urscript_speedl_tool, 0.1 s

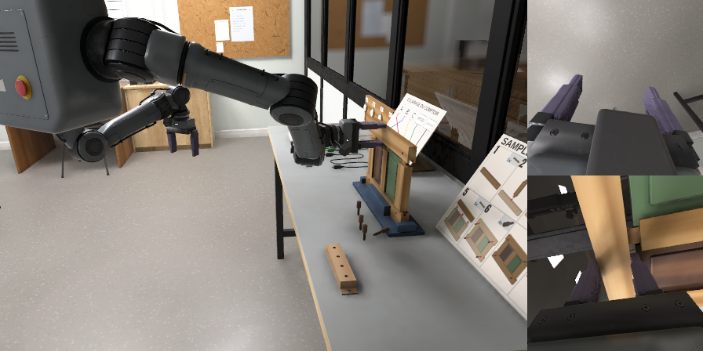R 339 353 1190, 100 0 7, 0 100 0, 45. L -312 465 1445, 0 100 0, 87 0 -50, 94. Base. Camera 578, -1 37 93, 100 4 0

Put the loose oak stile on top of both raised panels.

speedl(in_tool([-0.001, 0.006, -0.001, 0.00, 0.00, 0.00]), a=5) # right
rq_move(158) # right
speedl(in_tool([0.000, 0.000, 0.000, 0.00, 0.00, 0.00]), a=5) # left
rq_move(0) # left
set_base([0.000, 0.000, 0.00])
